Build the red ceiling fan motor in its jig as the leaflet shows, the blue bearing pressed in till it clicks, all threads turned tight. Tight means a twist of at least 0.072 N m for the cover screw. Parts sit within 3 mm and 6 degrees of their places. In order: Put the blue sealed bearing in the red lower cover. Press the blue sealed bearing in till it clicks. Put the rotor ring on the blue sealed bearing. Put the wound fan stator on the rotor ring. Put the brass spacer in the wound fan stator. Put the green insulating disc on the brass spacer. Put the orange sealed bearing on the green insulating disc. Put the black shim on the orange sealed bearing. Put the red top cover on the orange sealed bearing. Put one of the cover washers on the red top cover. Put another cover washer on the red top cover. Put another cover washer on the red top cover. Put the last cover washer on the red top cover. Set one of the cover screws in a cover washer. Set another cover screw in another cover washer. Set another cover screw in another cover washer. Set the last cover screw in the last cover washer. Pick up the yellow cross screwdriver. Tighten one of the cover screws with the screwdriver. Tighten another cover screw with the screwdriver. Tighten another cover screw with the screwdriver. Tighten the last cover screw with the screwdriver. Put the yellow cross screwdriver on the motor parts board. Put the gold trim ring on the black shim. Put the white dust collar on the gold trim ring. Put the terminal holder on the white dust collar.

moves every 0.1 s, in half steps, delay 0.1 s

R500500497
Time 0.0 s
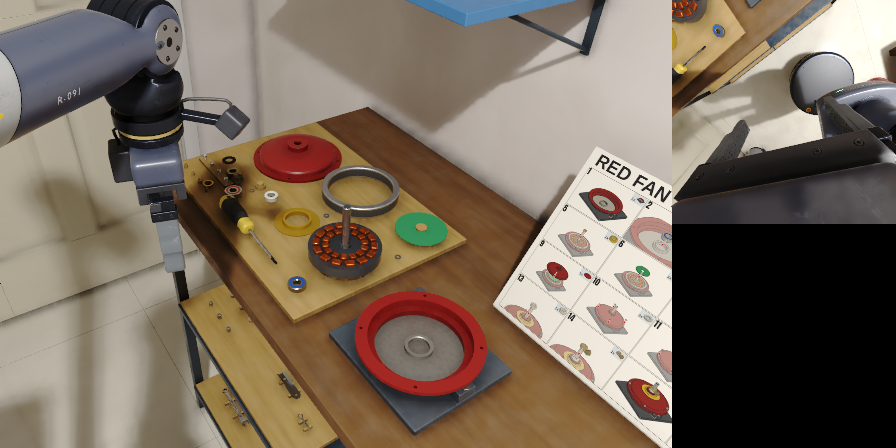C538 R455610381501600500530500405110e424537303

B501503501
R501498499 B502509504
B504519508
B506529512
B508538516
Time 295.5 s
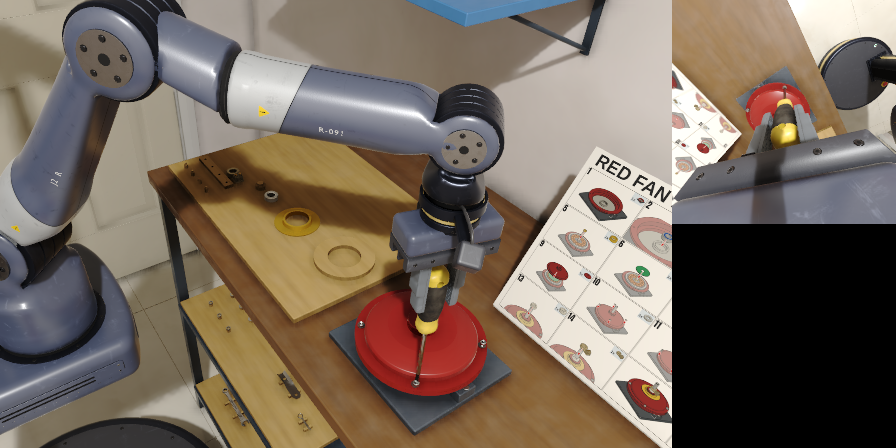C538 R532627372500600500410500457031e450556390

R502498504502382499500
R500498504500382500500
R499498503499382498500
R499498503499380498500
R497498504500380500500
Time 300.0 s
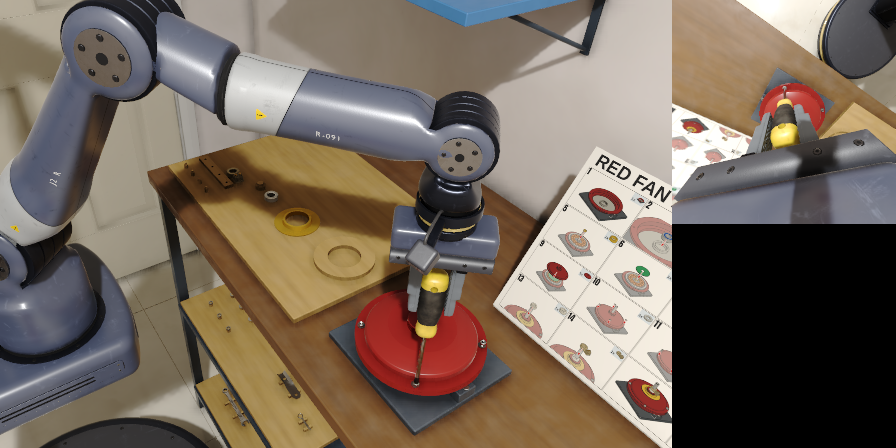C538 R532628372501600500402501519031e450556390

hold
hold
R498504501501544502500
R496504502501580502500
R496504502500560500500
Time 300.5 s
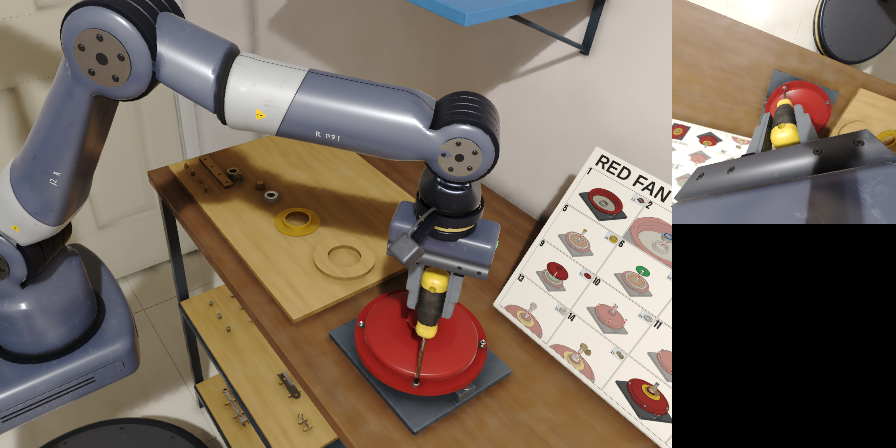C538 R531628372500600500410500543031e450556390

R498504501500524500500
hold
hold
R501488502500496500500
R502474504500484500500
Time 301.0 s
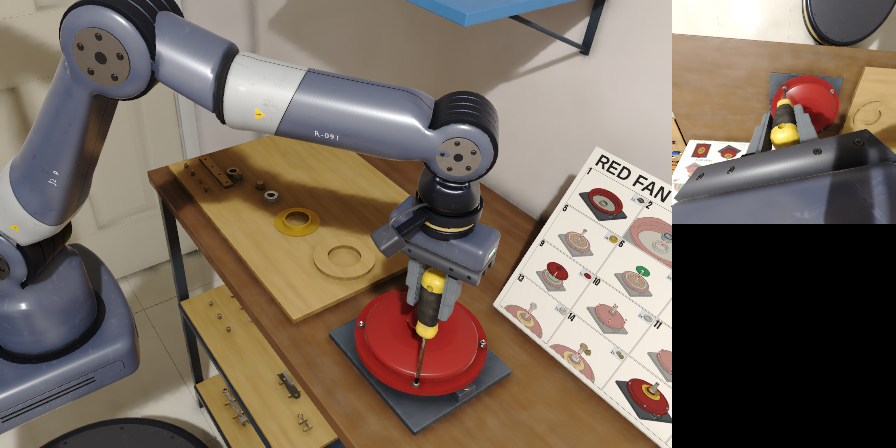C538 R531628372500600500418500557031e449556390

R506466508500456500500
R512470512500430500500
R516476515500414500500
R516480515500408500500
R515484513499408498500
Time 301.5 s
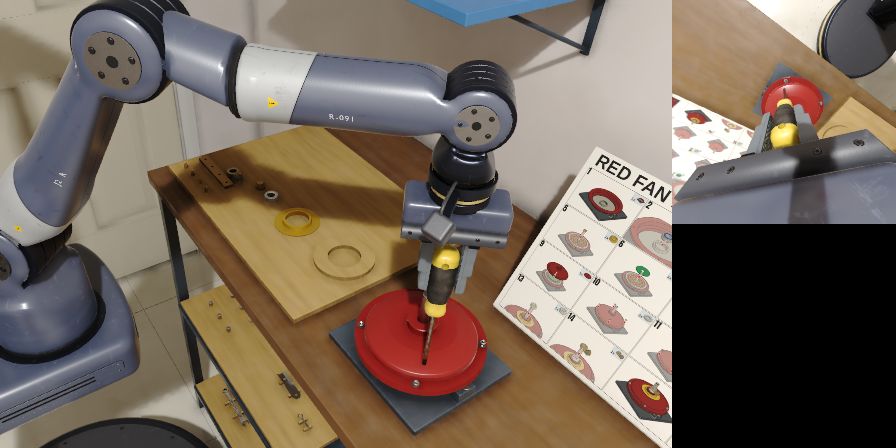C538 R534621375500600500400500505031e451557391

R515490513500406500500
R512492512500408500500
R512492512502408499500
R511492510502408499500
R511496508500408500500
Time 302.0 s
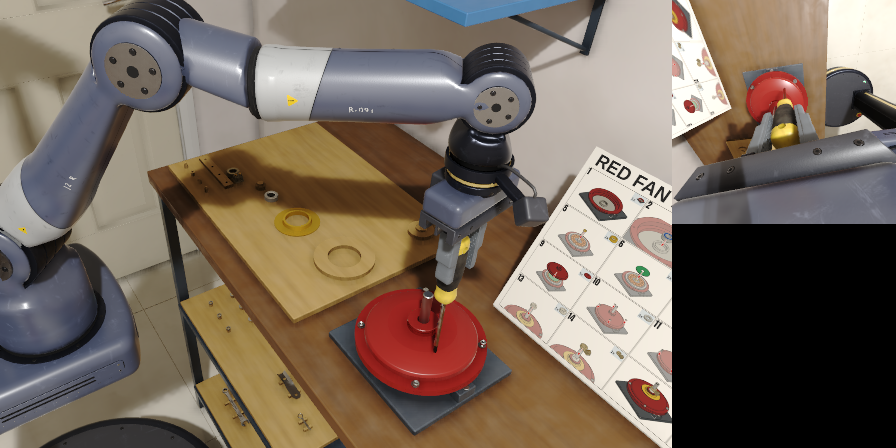C538 R539619379500600500433500426031e455560392

R509494509499408498500
R510494511501408497500
R510496511500408500500
R511498508500408500500
R511496508500406500500
